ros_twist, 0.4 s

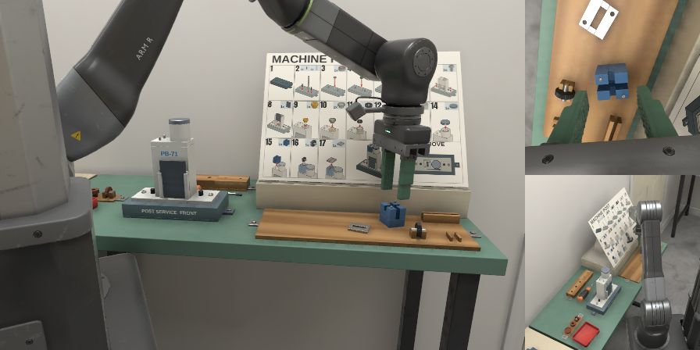R 19 -588 80, 0 0 -100, 98 -20 0, 47. Camera -490 -96 303, 88 -39 -28, -40 -91 -1

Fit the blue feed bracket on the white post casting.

twist: {linear: {x: -0.001, y: 0.000, z: -0.061}, angular: {x: 0.00, y: 0.00, z: 0.00}}
gripper: {position: 0.047}
